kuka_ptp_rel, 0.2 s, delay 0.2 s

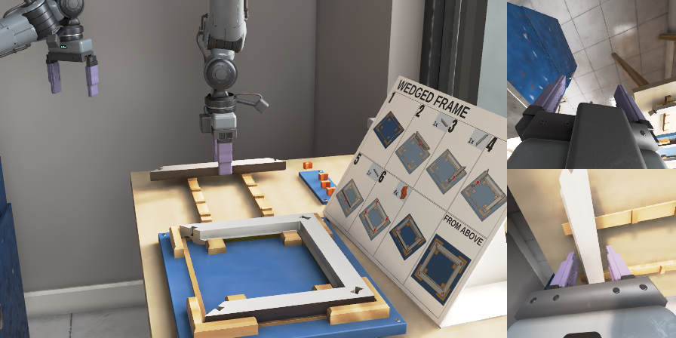R joints 78 68 -117 96 -53 -8 -6, 387 -446 818, 0 0 -100, -85 -53 0, 54. L joints 21 -11 -33 92 6 -115 29, 462 -28 940, 0 0 -100, 0 -100 0, 94. Torso joints 480. Base. Camera -916 -1002 1317, 88 33 -34, 34 -94 -1

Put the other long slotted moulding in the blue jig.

R: GRIP(0.2)
